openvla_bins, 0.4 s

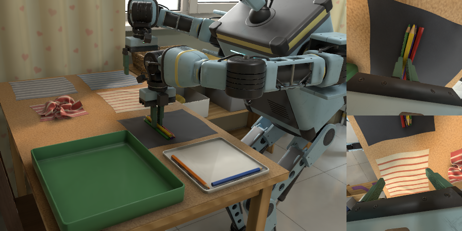R -120 -172 1292, -5 92 39, -85 17 -50, 110. L -55 24 1152, -4 92 39, 86 -17 49, 10. Base. Camera 506, 5 -92 -40

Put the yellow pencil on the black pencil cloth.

128 128 128 128 128 128 255 128 128 128 128 128 128 36 128 128 128
